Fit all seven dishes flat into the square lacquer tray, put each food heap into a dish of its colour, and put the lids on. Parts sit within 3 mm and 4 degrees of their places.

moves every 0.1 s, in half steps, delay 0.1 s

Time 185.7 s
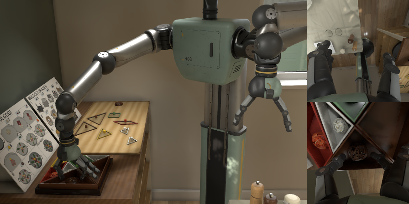C519 R411672536503600500600497491063t500459645i523602630m500540647r477604628e442568594 L577592477500600500403500523126t500576645i523426647m500426647r477426647e645512504

R502482504
R504466506
R516458514
R534460523
R546474531
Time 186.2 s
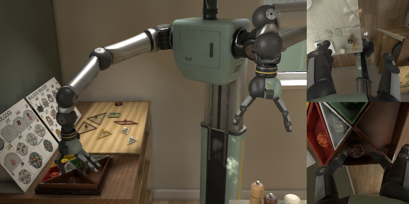C519 R414664538502600500600498492063t500459645i523602630m500540647r477604628e436562601 L577593477500600500403500523126t500576645i523426647m500426647r477426647e645512504

R553488533
R544498527500500498500
R530500520
R516500512
hold
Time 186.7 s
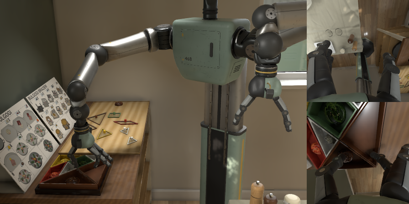C519 R424662543502600500600498492063t500459645i523602630m500540647r477604628e432562610 L577592478500600500403500523126t500576645i523426647m500426647r477426647e645512504

hold
hold
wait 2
R500498500
hold
hold
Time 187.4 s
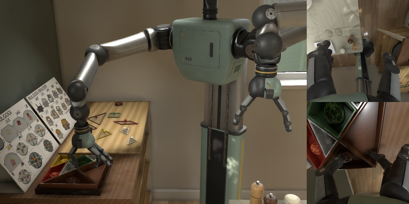C519 R424662543503600500600497492063t500459645i523602630m500540647r477604628e432562610 L577592477500600500403500523126t500576645i523426647m500426647r477426647e645512504

hold
B500500496
B500500483
B500500465
B500500451
B500500442
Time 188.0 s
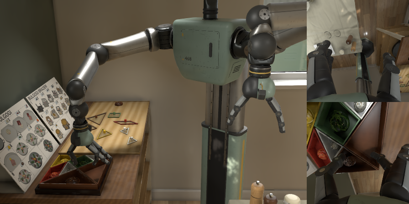C519 R420662551502600500599498486063t500459645i523602630m500540647r477604628e431562617 L570593477500600500404500529126t500576645i523426647m500426647r477426647e639512500

B500500438
B500500442
B500500453
B500500467
B500500486
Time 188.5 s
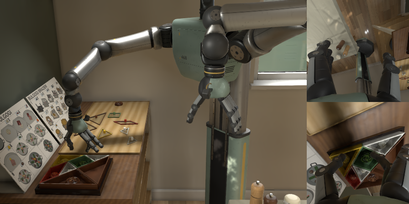C519 R408662584503600499594497466063t500459645i523602630m500540647r477604628e433562646 L538592480501600500412501548126t500576645i523426647m500426647r477426647e611512487

hold
hold
hold
hold
hold
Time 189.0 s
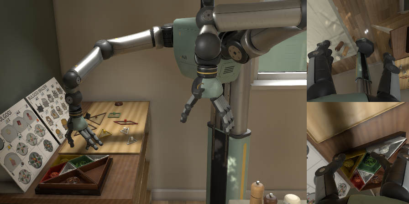C519 R408662587502600499593498463063t500459645i523602630m500540647r477604628e434562649 L536593480500600500414500551126t500576645i523426647m500426647r477426647e608512486

R502488520500502500500t500498500i500501499m500501500r500499501
R507478542500504500500t500497500m500503500
R510480570500506500500t500497500
R513490594499508498500m500502500
R514496615499512498500
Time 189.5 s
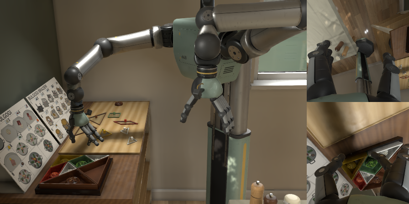C519 R409659598502600500592498460067t500457645i523602630m500542647r477603629e433560665 L535593480500600500414500550126t500576645i523426647m500426647r477426647e608512486

R517498625500514500500
R516500629500516500500
R515500627499516498500
R518500629499518498500
R518500629500520500500
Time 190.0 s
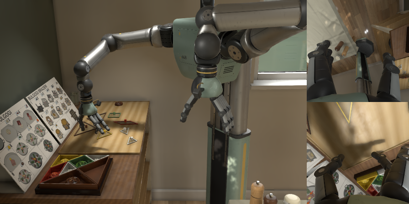C519 R413659633502600499585498448068t500456645i523602630m500542647r477603629e441558697 L535592481500600500414500550126t500576645i523426647m500426647r477426647e608512486

R516498629500520500500
R517500631500520500500
R516500629500522500500
R517500627500522500500
R517498627500522500500
